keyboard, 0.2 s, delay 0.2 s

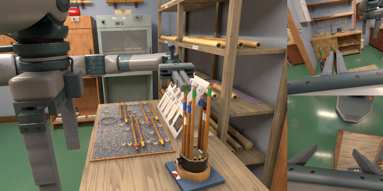R -140 211 278, 0 100 0, -14 0 99, 128. L 126 171 596, 5 17 -98, -100 0 -5, 9. Base. Camera 489, -1 31 95, 100 3 0

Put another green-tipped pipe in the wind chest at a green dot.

L> d1 z10
